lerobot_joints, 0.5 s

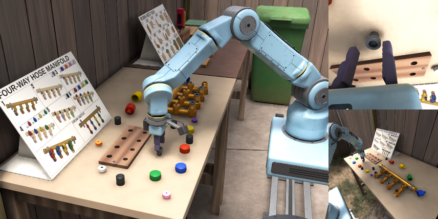R joints -33 45 8 84 -23 59 27, 528 360 45, 1 0 -100, 0 100 0, 40. Torso joints 493. Camera 204 1311 662, 27 -86 -44, -95 -30 0
{"j1.pos": -32.8, "j2.pos": 45.3, "j3.pos": 7.9, "j4.pos": 84.4, "j5.pos": -23.3, "j6.pos": 58.9, "j7.pos": 27.5, "grip.pos": 55, "t1.pos": 492.5}

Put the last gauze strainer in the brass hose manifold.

{"j1.pos": -32.6, "j2.pos": 46.0, "j3.pos": 7.8, "j4.pos": 85.5, "j5.pos": -22.9, "j6.pos": 56.8, "j7.pos": 28.0, "grip.pos": 25, "t1.pos": 492.6}
